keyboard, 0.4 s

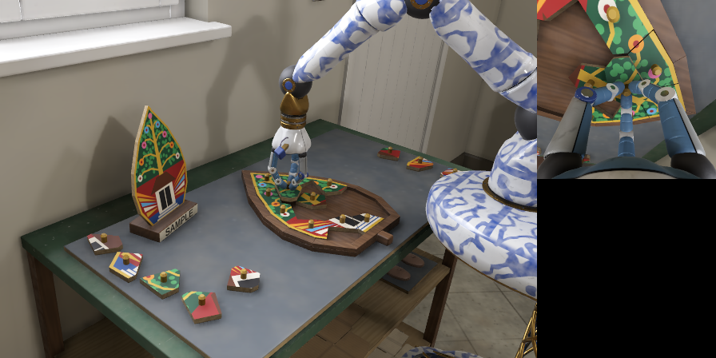R 84 585 1137, 2 100 -1, -65 2 76, 7, tips 0 -12 146, 11 6 146, -9 5 146. Base. Camera 653, 3 45 89, 100 -6 0

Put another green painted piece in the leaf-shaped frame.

> f14 x7
